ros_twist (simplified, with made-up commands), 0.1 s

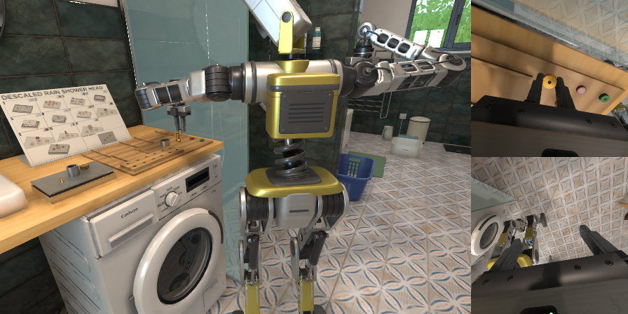R 241 -329 1130, 0 0 -100, 0 -100 0, 110. L 478 423 931, 0 0 -100, -51 -86 0, 24. Base. Camera -744 217 1257, 93 -5 -37, -6 -100 -2

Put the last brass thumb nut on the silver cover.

right_twist: {linear: {x: 0.000, y: 0.000, z: 0.000}, angular: {x: 0.00, y: 0.00, z: 0.00}}
right_gripper: {position: 0.110}
left_twist: {linear: {x: -0.104, y: 0.056, z: 0.149}, angular: {x: 0.01, y: -0.01, z: 0.68}}
left_gripper: {position: 0.000}
cmd_vel: {linear: {x: 0.000, y: 0.000}, angular: {z: 0.00}}
